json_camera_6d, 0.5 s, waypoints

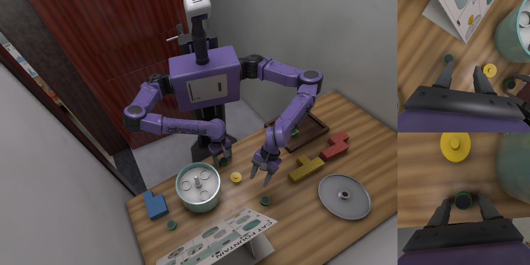R 120 132 1089, 24 72 66, -85 48 -22, 66. L 245 189 902, -14 83 55, -77 -44 47, 48. Base. Camera 983, -14 -60 -79
{"right": {"position": [0.120, 0.132, 1.089], "rotation": [0.474, 0.506, -0.720, -0.848, 0.482, -0.220], "gripper": 0.066}, "left": {"position": [0.245, 0.189, 0.902], "rotation": [-0.624, 0.356, -0.695, -0.769, -0.436, 0.467], "gripper": 0.048}, "base": [0.000, 0.000, 0.000]}

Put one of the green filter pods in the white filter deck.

{"right": {"position": [0.120, 0.133, 1.090], "rotation": [0.474, 0.505, -0.721, -0.848, 0.483, -0.220], "gripper": 0.034}, "left": {"position": [0.245, 0.189, 0.902], "rotation": [-0.624, 0.356, -0.696, -0.769, -0.437, 0.466], "gripper": 0.048}, "base": [0.000, 0.000, 0.000]}
